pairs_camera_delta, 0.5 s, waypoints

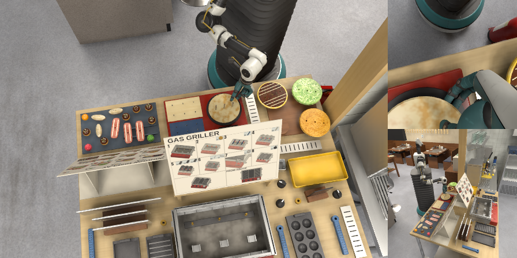R 192 -148 1659, -46 74 49, 49 -25 83, 24, tips 16 27 124, 25 67 125, 7 65 125, -10 41 59, -21 39 53. Base. Camera 1538, -2 -37 -93

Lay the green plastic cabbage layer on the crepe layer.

position x=+16 y=-21 z=-8 rotation rx=+0.4 ry=+0.1 rz=-0.1 grip=-1 thumb thumb_x=+0 thumb_y=+0 thumb_z=+0 index index_x=-1 index_y=-1 index_z=+0 middle middle_x=+0 middle_y=+2 middle_z=+0 ring ring_x=+0 ring_y=-1 ring_z=+5 little little_x=+0 little_y=+0 little_z=+4 | base forward=+0 left=+0 turn_left=+0.0
